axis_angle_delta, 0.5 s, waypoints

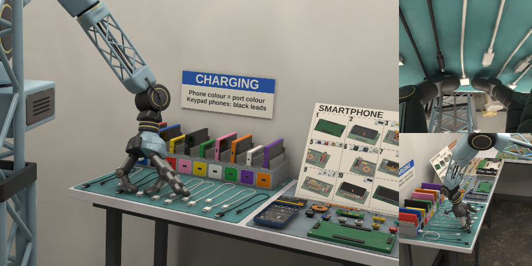R 552 -224 7, -40 1 -92, -22 -97 8, 18, tips 0 -22 157, 30 126 156, 0 20 160, -30 125 157. Camera -938 -542 495, 97 10 -20, 12 -99 5

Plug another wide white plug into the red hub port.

position: 0.0 0.0 -0.2; rotation: -0.39 0.72 -0.58 0.1; gripper: 0.5; thumb: 0.0 0.6 0.0; index: 0.0 -0.1 0.1; middle: 0.0 -0.8 0.0; ring: 0.0 0.1 -0.1
